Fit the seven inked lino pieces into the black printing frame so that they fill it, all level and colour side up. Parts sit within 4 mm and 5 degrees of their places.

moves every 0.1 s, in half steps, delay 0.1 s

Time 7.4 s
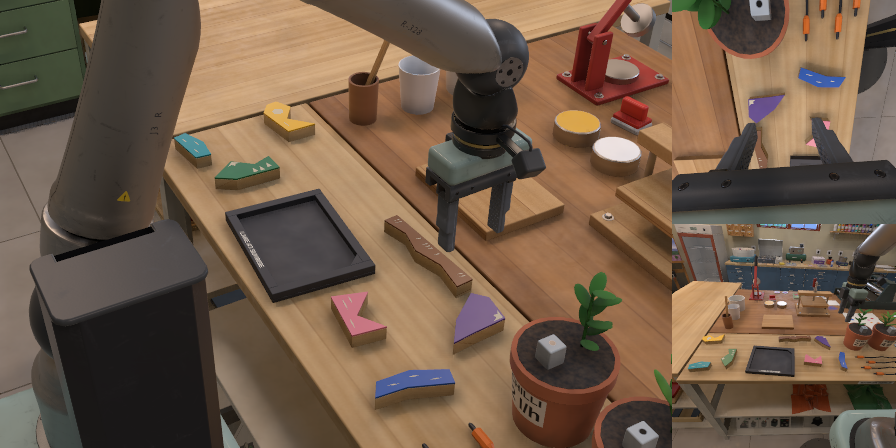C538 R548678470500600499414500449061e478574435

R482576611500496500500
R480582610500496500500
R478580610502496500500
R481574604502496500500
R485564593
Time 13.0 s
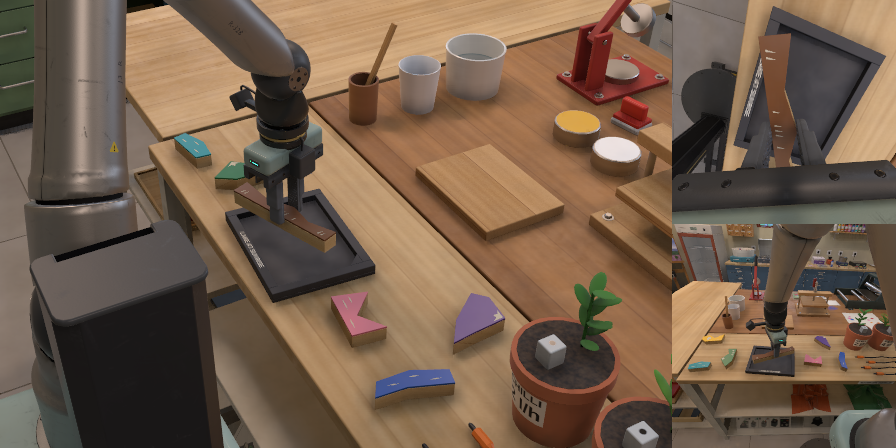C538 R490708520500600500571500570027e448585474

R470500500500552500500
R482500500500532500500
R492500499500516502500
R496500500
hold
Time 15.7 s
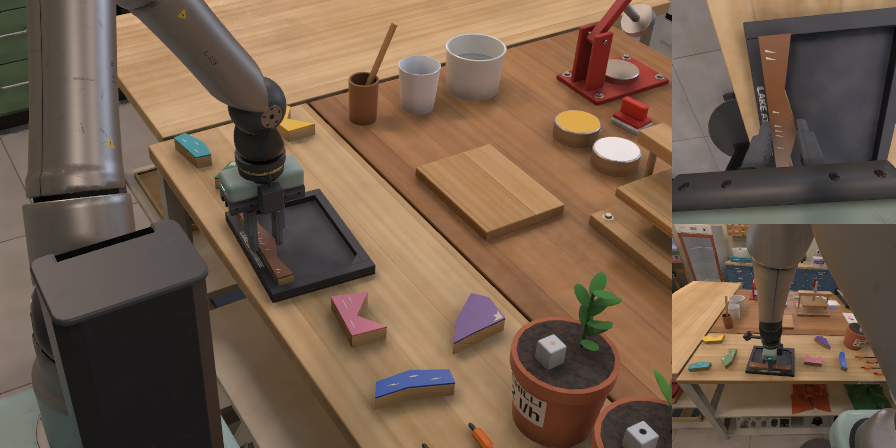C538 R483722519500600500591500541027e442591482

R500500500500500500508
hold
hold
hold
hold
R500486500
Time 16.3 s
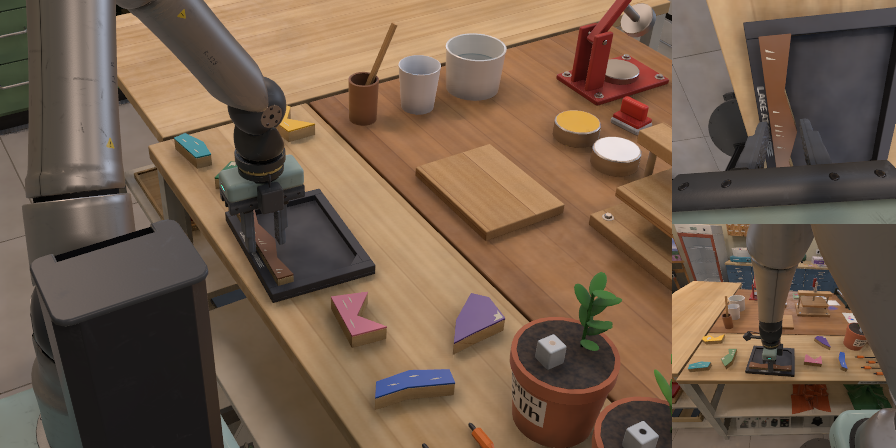C538 R483722519501600500591500541035e442591482

R498470500
R495452505500498500500
R492442517500498500522e490474467
R479454540500496500500
R466474562500494500500
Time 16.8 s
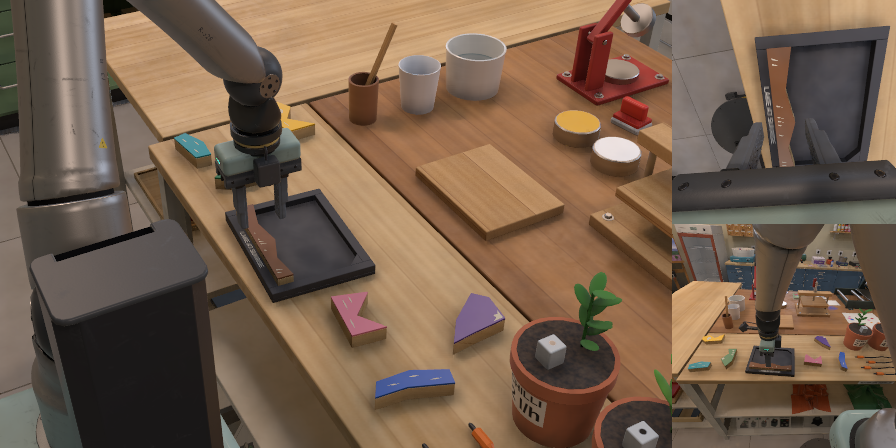C538 R482710522501600500591499542057e440586476

R455490585498492500500
R450498595500492500500
R448502598500492500500
R447500600500490502500
R447500600502490502500
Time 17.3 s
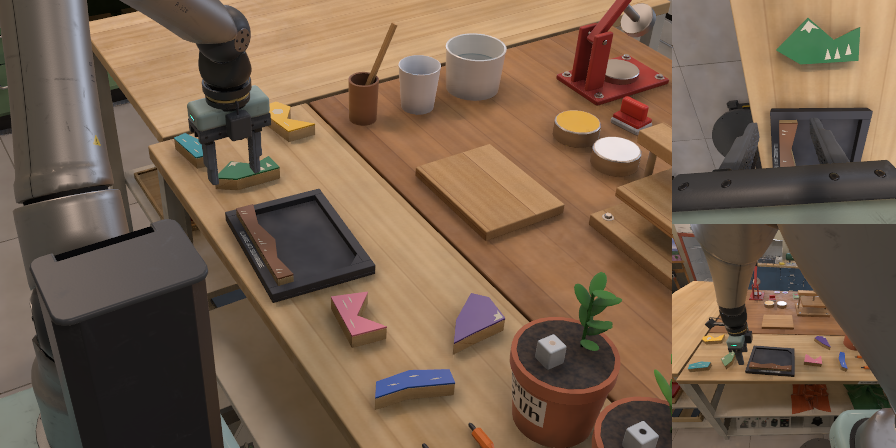C538 R469708547501600499587500549057e432594484

R448502598502490500500
R448504598502490500500
R448506598502490500500
R452514593502492500500
R458522583500494500500
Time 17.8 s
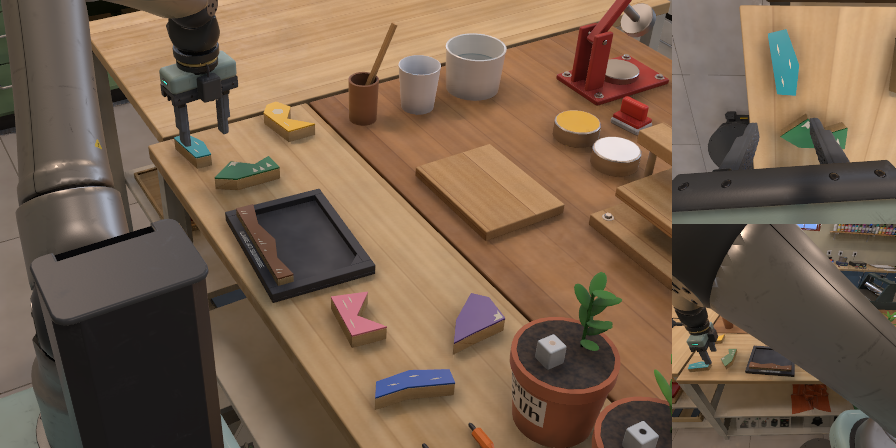C538 R454709575500600500582500557057e428609496

R470520561500494500500
R483514536
R492504517
R497502506502500502500
hold
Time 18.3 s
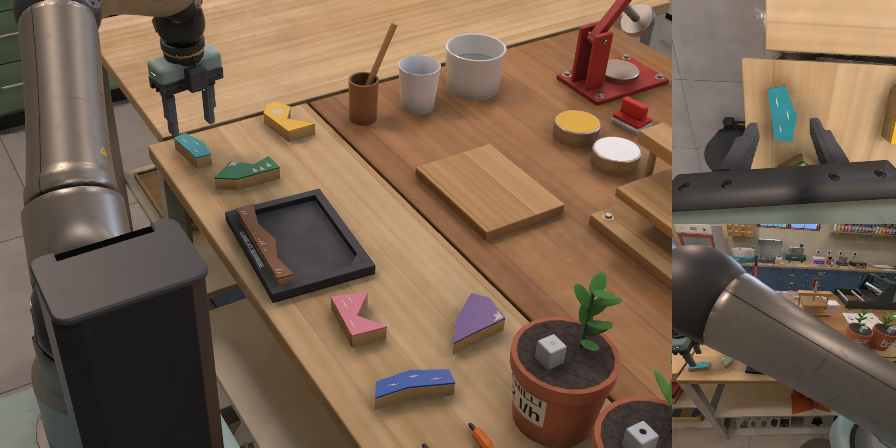C538 R448713587500600500580500559057e428622505

hold
R500518498
R502534498
R502538498
R500532498
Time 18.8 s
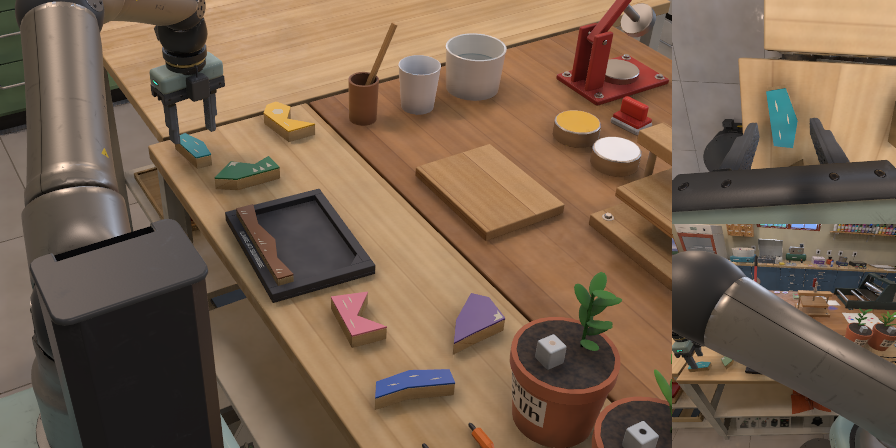C538 R449718586500600500580500560057e428623505

R500522500
R500512500
hold
hold
R502500500500498500460
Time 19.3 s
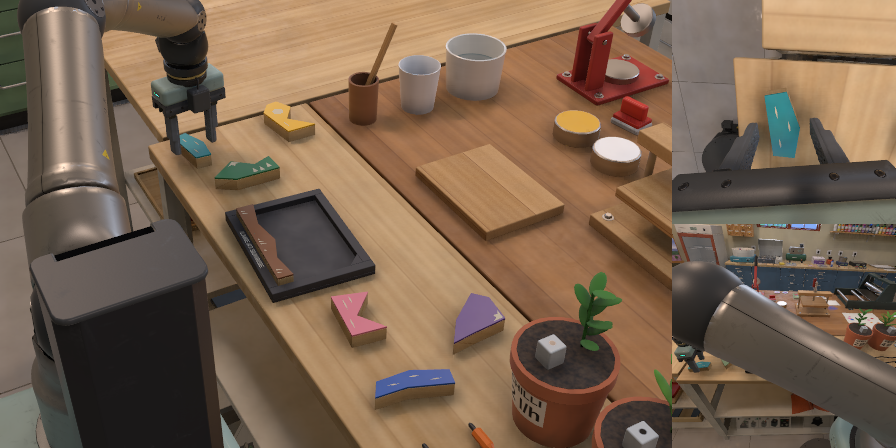C538 R449722586500600500580500560057e428626506

R502500500500498500460
R500500500500500500464
hold
hold
hold
R500486500
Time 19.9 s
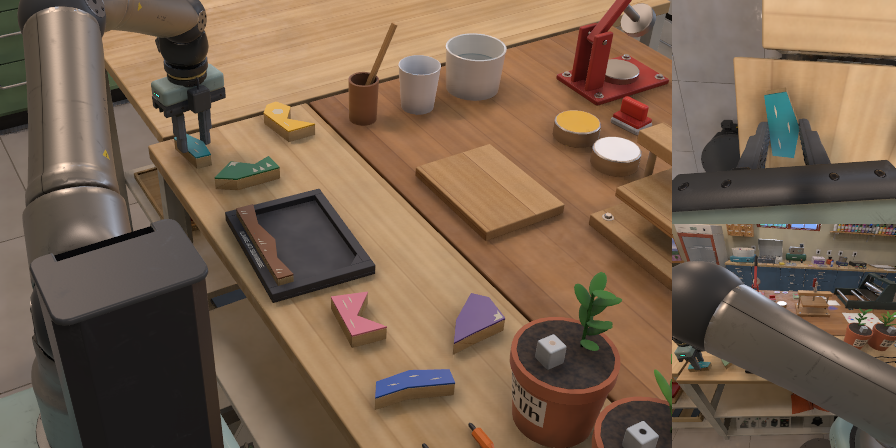C538 R449722586500600500580500560033e428626506

R500470500
R502450496500498500500
R505438491500492500500
R515450476500472500500
R525472457500452500500
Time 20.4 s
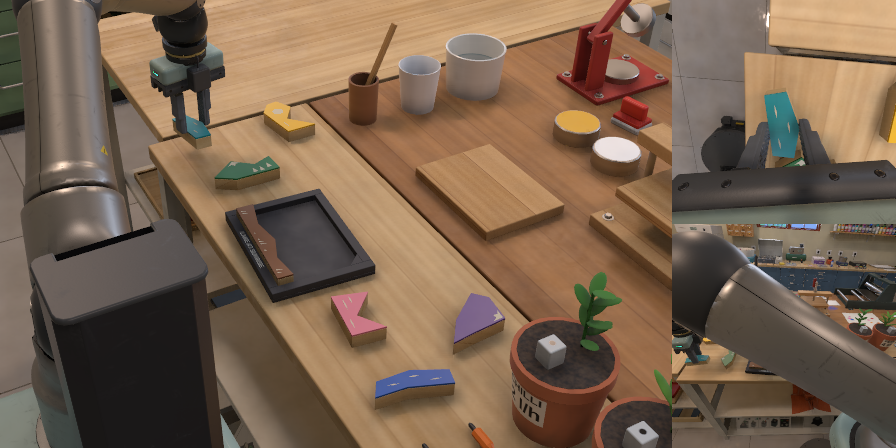C538 R450710584500600501576500565033e428620503

R538490436500432500500
R548496423500414500500
R551498416498408500500
R551500416498406498500
R551500416500406498500
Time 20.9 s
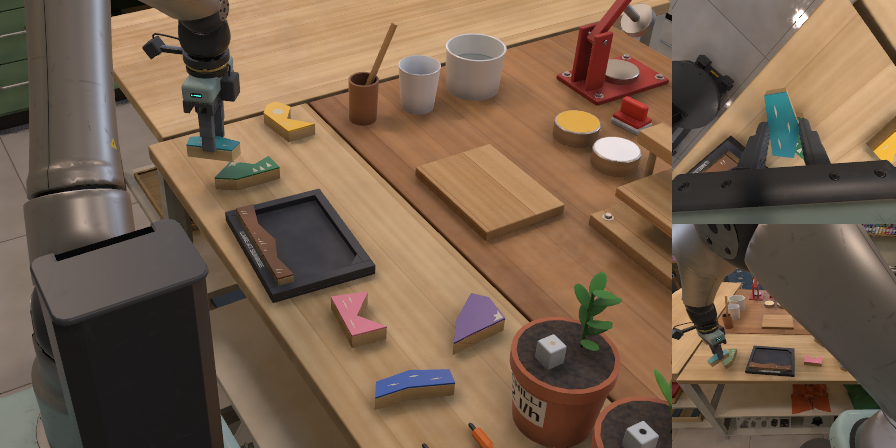C538 R461708565500600500512500599033e436603493

R551500416500406500500
R551500414498406500500
R553498414498406500500
R553498416498406500500
R551500416500404500500
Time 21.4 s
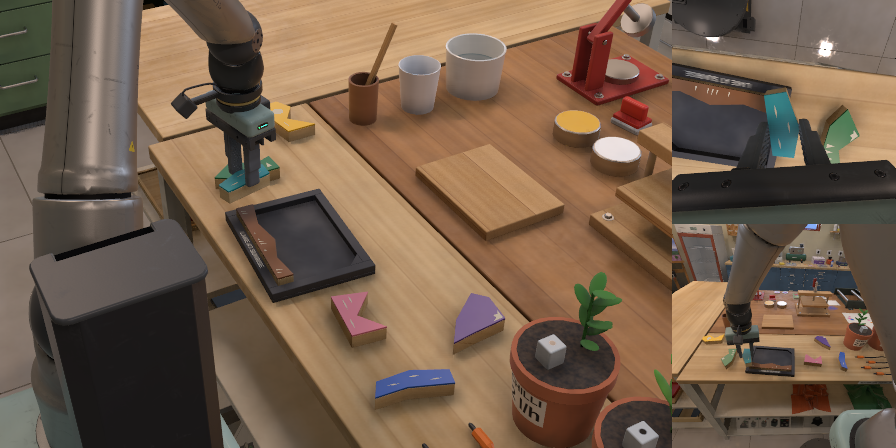C538 R476708540500600501428500570033e451589480

R551504416500404500500
R551506416498406500500
R548514421498414500500
R541522430500422500500
R530520449500442500500
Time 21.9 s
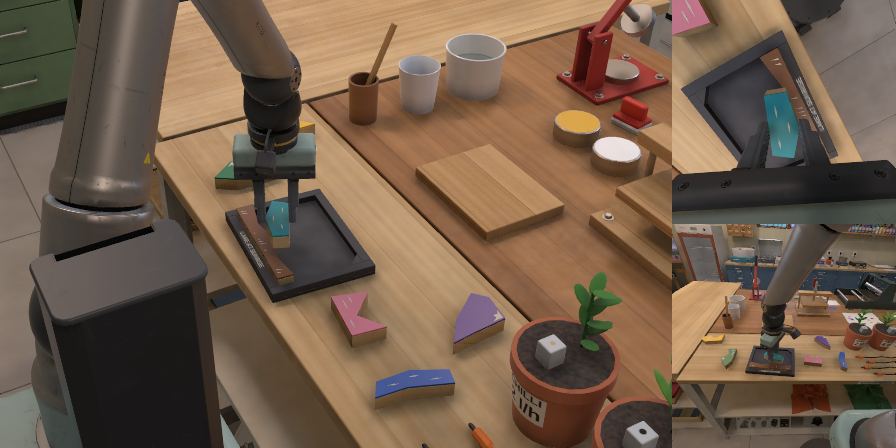C538 R489711517500600500401500489033e464582467

R518514468500466500500
R508506487500484500500
hold
R500500500
hold
hold
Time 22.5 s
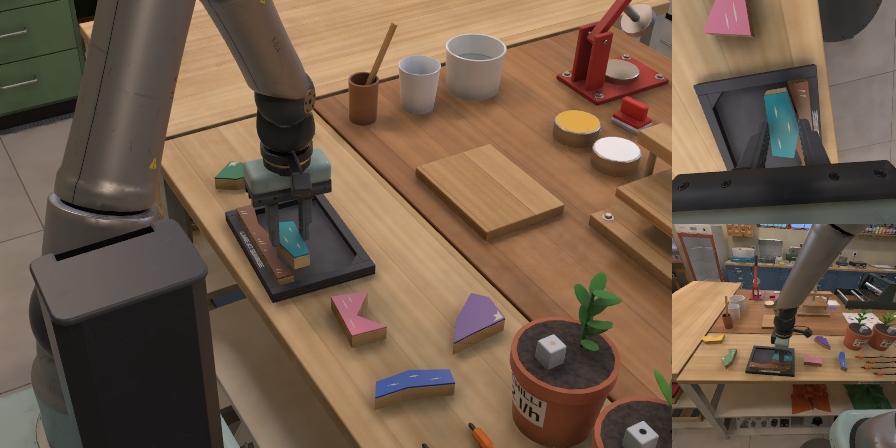C538 R492713511500600500406500466033e469581464

R502502500498500498500
R502506500
R500510500
R500512498
R500518500
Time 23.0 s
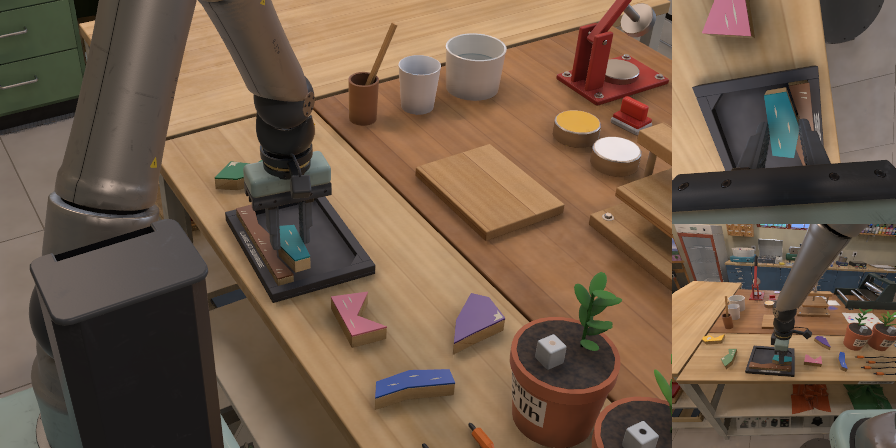C538 R493715511501600500406500466033e469582465

R500522500
R498518498
R497512494
hold
R500502500
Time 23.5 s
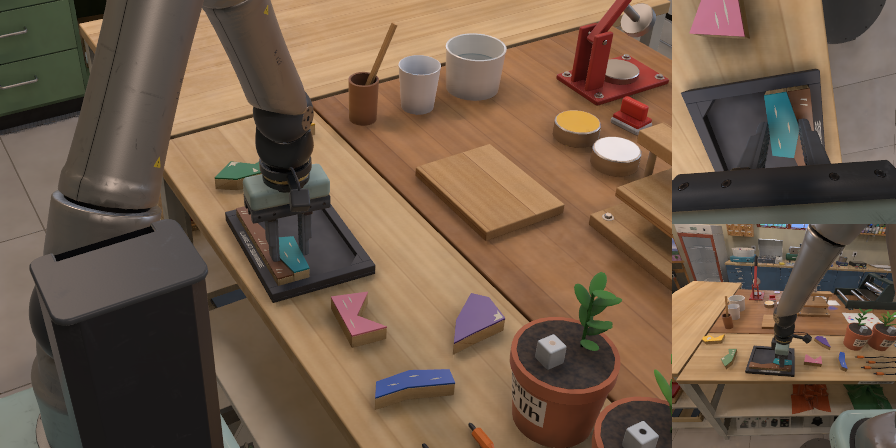C538 R492719511501600500406500466033e471584468

hold
R500500500
hold
hold
R500500500500500500510
R500500500500500500508
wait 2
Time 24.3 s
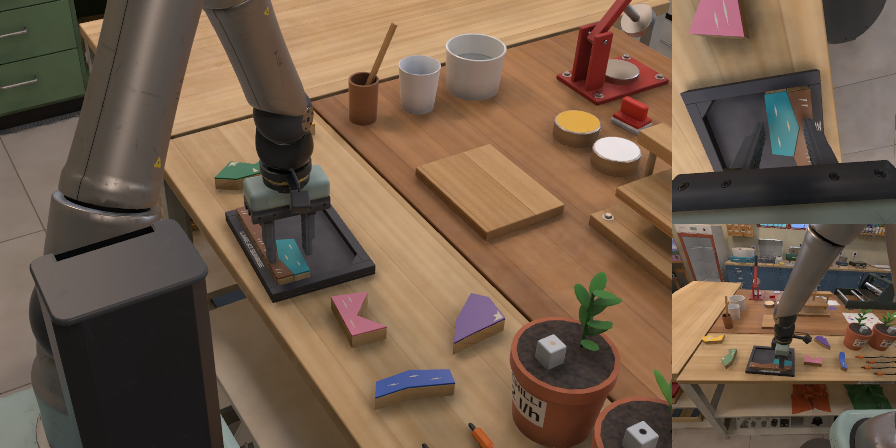C538 R492720511501600500406500466041e471584468

hold
hold
R500488500
R500472498500502500500
R505456493500508500500
R512448481500516500509
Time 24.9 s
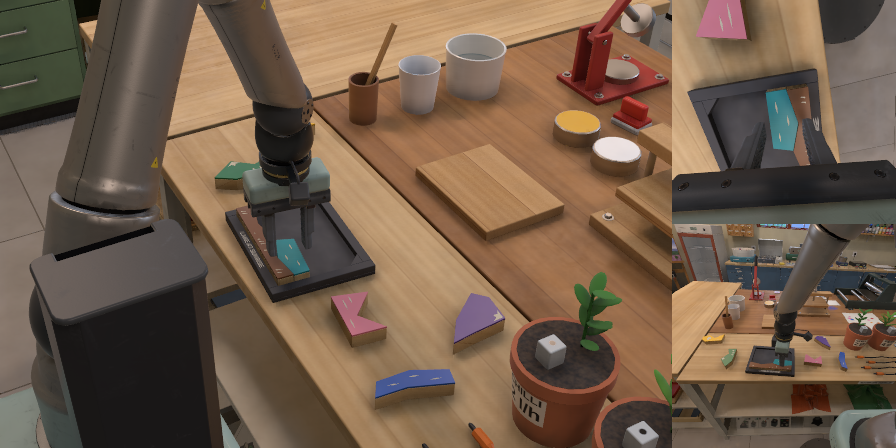C538 R492715510501600500405500468041e470582466

R529462459500536500500
R546482435500558500500
R563494415500574502500
R570498404500586502500
R573500398500592500500
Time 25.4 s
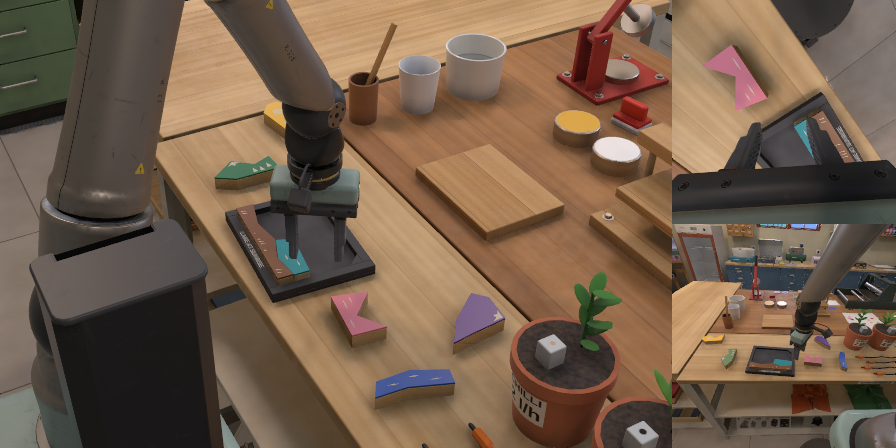C538 R504708493500600500402500518050e468577455

R573500398500592500500
R573504398498590500500
R573508398498588500500
R568514404500584500500
R561520415500576500500
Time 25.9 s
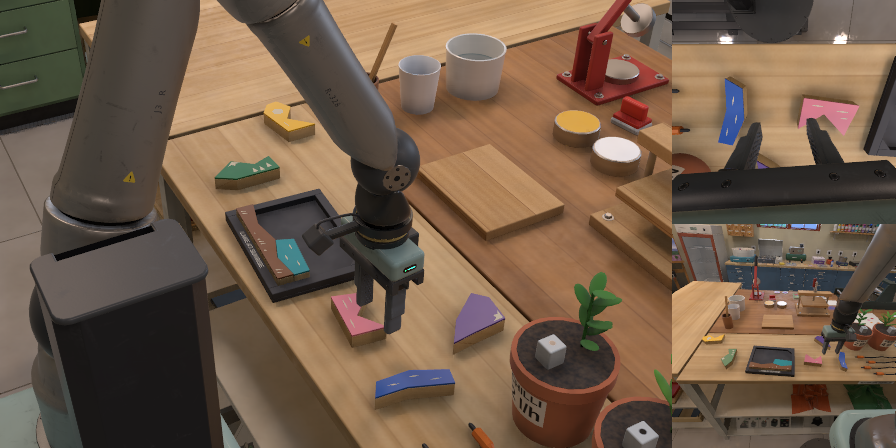C538 R524709465499600500452499588050e474576448

R546520439498554500500
R526514465498532498500
R512506483500514498500
R503502494500504500500
R500500500
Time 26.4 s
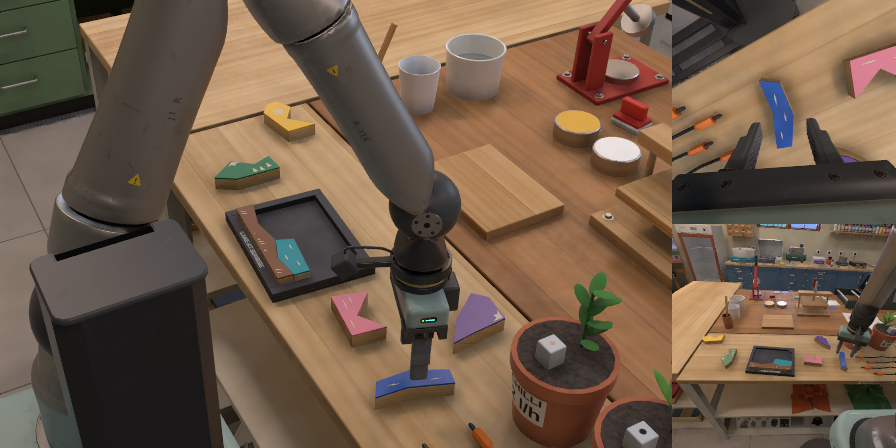C538 R533713453500600501487499599050e483579449

hold
hold
R498500500
hold
R498500500
R498500500500502500500
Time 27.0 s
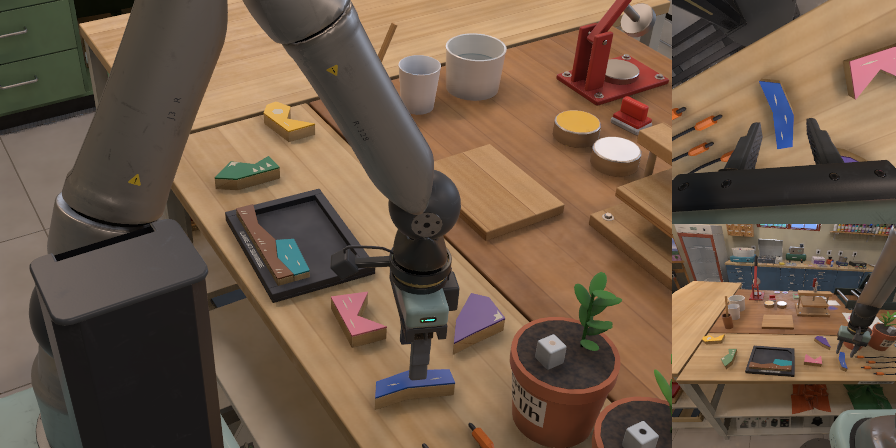C538 R533713453500600500487500599050e482579449

R498500500
hold
hold
R502518500
R506534501500498500500
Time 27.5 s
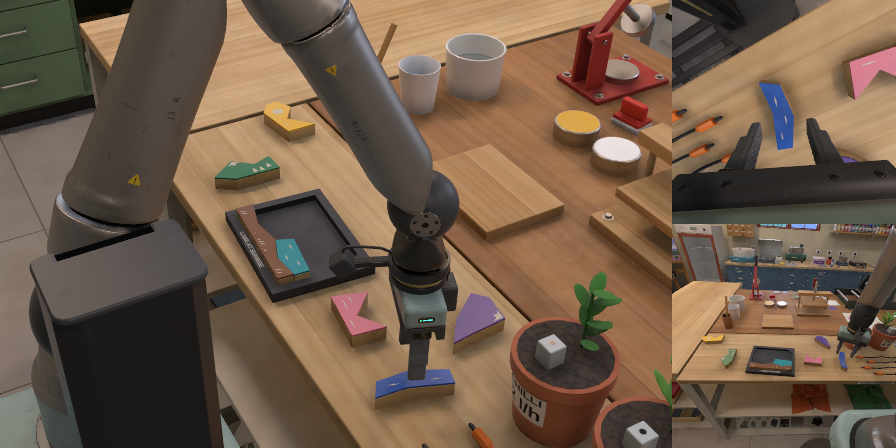C538 R532714453500600500488500599050e482579449

R506538501
R502532500
R500520500
R500510500
R500504500
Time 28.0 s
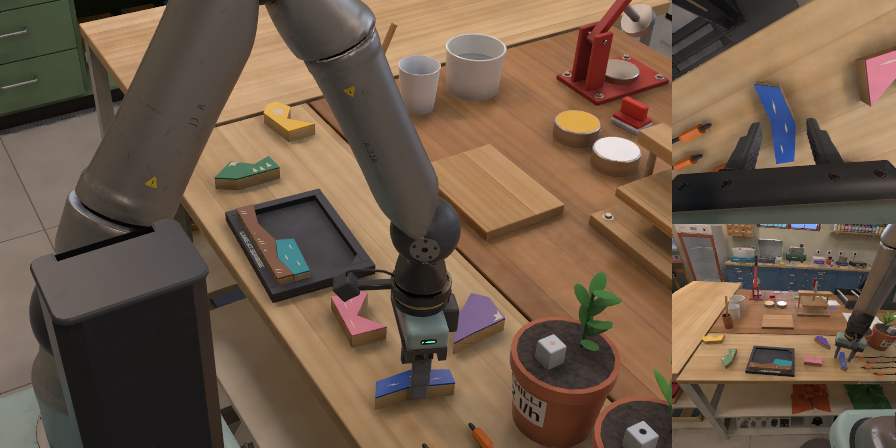C538 R533722453500600500487500599050e490584452

R500502500
hold
R500500500500500500460
R500500500500500500460
R500500500500500500460
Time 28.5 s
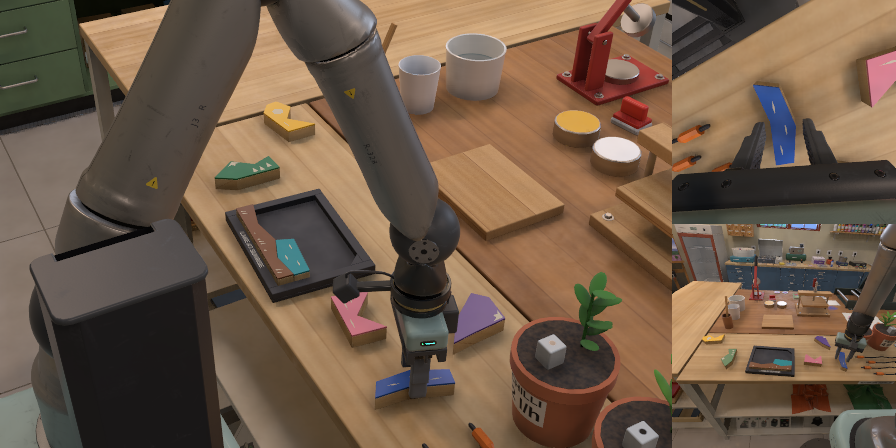C538 R533722453500600500487500599028e490584452

hold
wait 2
R500486500
R500468500
R498450504500498500500
R493440509500494500500
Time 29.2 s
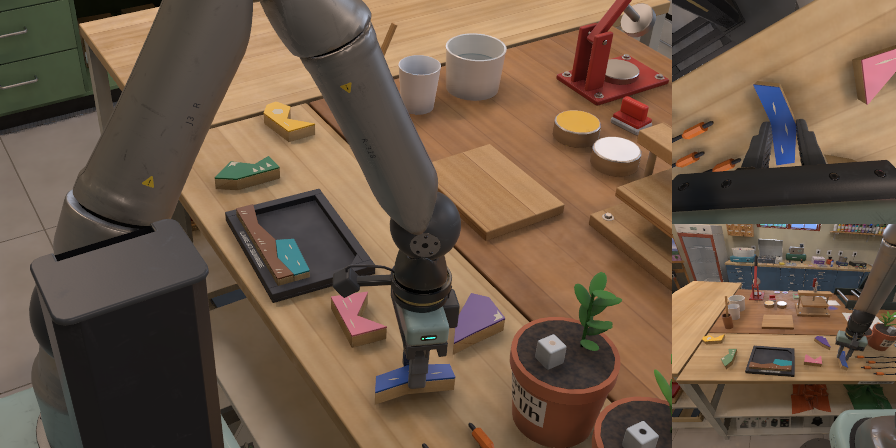C538 R533719453500600500487500599027e487582451

R480452528500480500500
R467472552500466500500
R452490579498452500500
R440498595500440500500
R435500603500434500500
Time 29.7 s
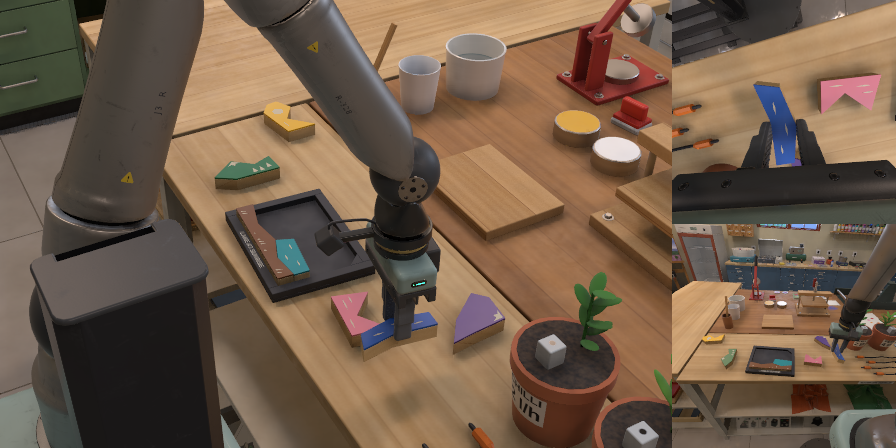C538 R526708464500600500462500593027e475577449

R435498603500434500500
R435500605502434502500
R435500603502432502500e489508523
R435500603500434500500e491510527
R435500605500434500500e490512535
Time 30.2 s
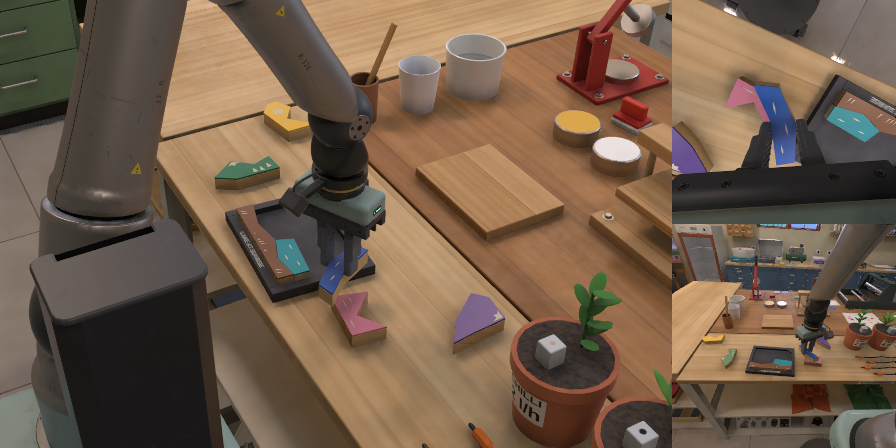C538 R508708493500600500414500551027e469577456

R435502605502434500500
R435508601502434500500
R438516595502438500500
R447522586500446500500
R462520562500460500500
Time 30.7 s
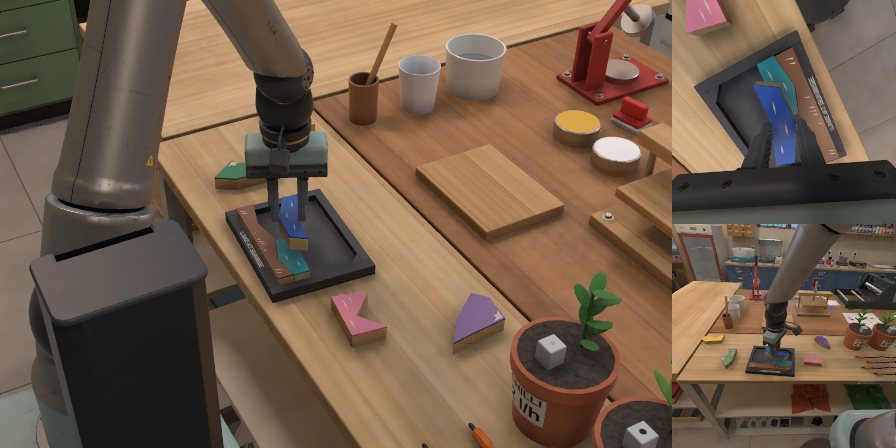C538 R490710522500600500401500489027e467583468

R475514537502476500500
R490506517502490500500
hold
hold
hold
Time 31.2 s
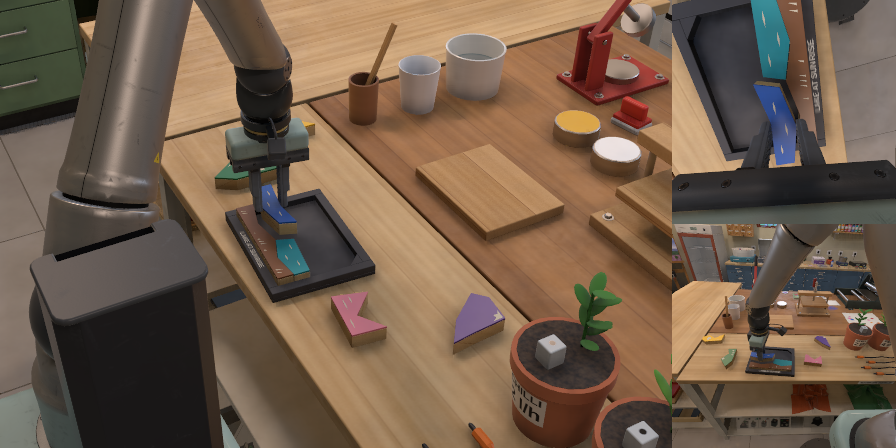C538 R484714532500600500405500469027e466587474

hold
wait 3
R502502498
R502506498
R502508500
R500510500
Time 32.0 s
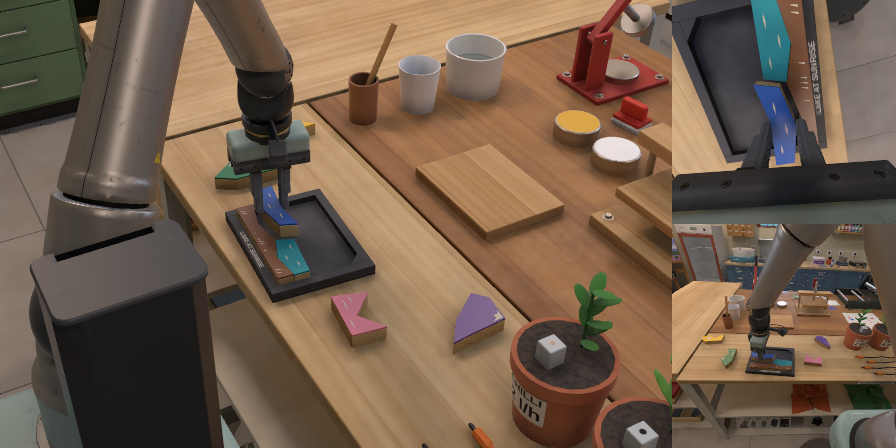C538 R485714532500600500405500469027e467587475

R500512500
R500512498
R500508498
R500506500
R500508500
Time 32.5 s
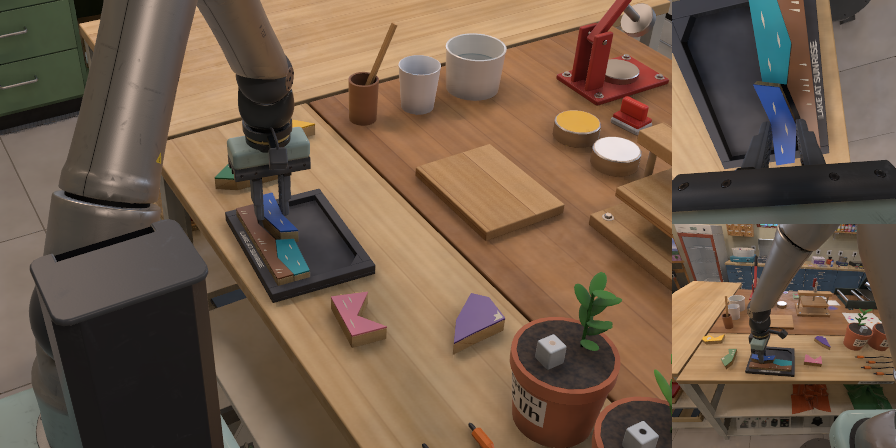C538 R485717531500600500405500469027e467588476

R500508500
R492508499
R486508498
hold
R496502500
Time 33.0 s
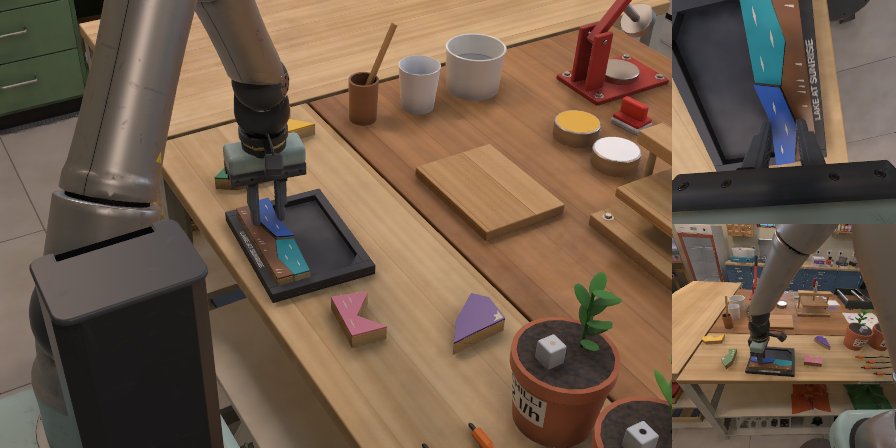C538 R483719531500600500405500469027e467589478

hold
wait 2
R500500498498500502510
R500500498498500502508
R500500500500500500500
hold
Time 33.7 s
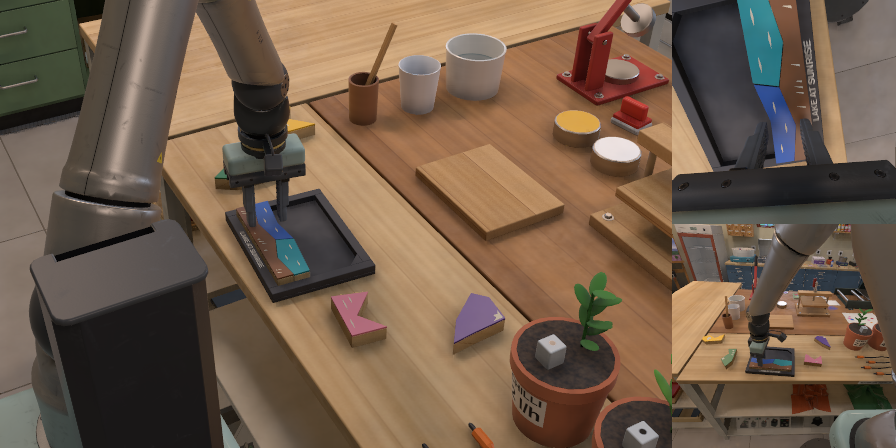C538 R483720531499600499405499469035e467590478

hold
hold
R500488500
R500472502
R499458508500498500500
